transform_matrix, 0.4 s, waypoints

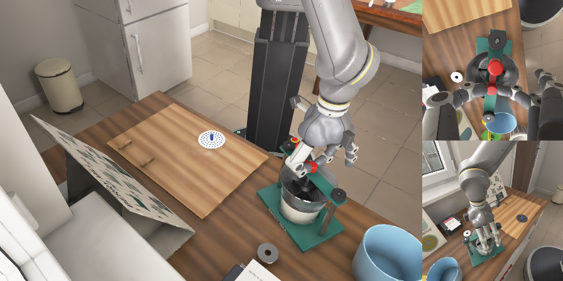R 666 104 925, 0 0 -100, -67 74 0, 15, tips 0 -22 157, 30 96 176, 0 17 159, -30 96 175. Base. Camera 1193 -23 1461, -72 -16 -68, -22 98 -1
matrix: -0.740 -0.672 0.000 0.666 -0.672 0.740 0.004 0.104 -0.002 0.003 -1.000 0.925; gripper: 0.015; thumb: 0.000 -0.022 0.157; index: 0.030 0.096 0.176; middle: 0.000 0.017 0.159; ring: -0.030 0.096 0.175
base: 0.000 0.000 0.000

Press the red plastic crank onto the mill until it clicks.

matrix: -0.741 -0.672 -0.002 0.666 -0.672 0.741 0.000 0.104 0.001 0.001 -1.000 0.912; gripper: 0.001; thumb: 0.000 0.001 0.144; middle: 0.000 -0.017 0.135; ring: -0.030 0.095 0.176
